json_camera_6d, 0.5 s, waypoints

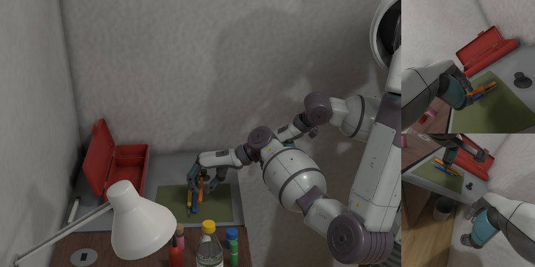R 254 116 1907, 4 88 47, -96 -9 25, 46, tips 21 25 153, 30 92 154, 6 91 154. L 1 168 1777, -35 83 44, 94 31 16, 9, tips 22 -40 153, 30 -68 155, 6 -70 154. Base. Camera 1043, -4 -88 -47
{"right": {"position": [0.254, 0.116, 1.907], "rotation": [-0.261, 0.466, -0.846, -0.965, -0.089, 0.248], "gripper": 0.046, "thumb": [0.021, 0.025, 0.153], "index": [0.030, 0.092, 0.154], "middle": [0.006, 0.091, 0.154]}, "left": {"position": [0.001, 0.168, 1.777], "rotation": [0.007, -0.464, 0.886, 0.936, 0.314, 0.157], "gripper": 0.009, "thumb": [0.022, -0.040, 0.153], "index": [0.030, -0.068, 0.155], "middle": [0.006, -0.070, 0.154]}, "base": [0.000, 0.000, 0.000]}

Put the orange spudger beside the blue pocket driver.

{"right": {"position": [0.254, 0.116, 1.907], "rotation": [-0.261, 0.466, -0.846, -0.965, -0.089, 0.248], "gripper": 0.046, "thumb": [0.022, 0.025, 0.153], "index": [0.030, 0.092, 0.154], "middle": [0.006, 0.091, 0.154]}, "left": {"position": [0.007, 0.179, 1.783], "rotation": [-0.002, -0.463, 0.886, 0.937, 0.310, 0.164], "gripper": 0.000, "thumb": [0.023, -0.051, 0.150], "index": [0.030, -0.061, 0.152], "middle": [0.007, -0.067, 0.152]}, "base": [0.000, 0.000, 0.000]}
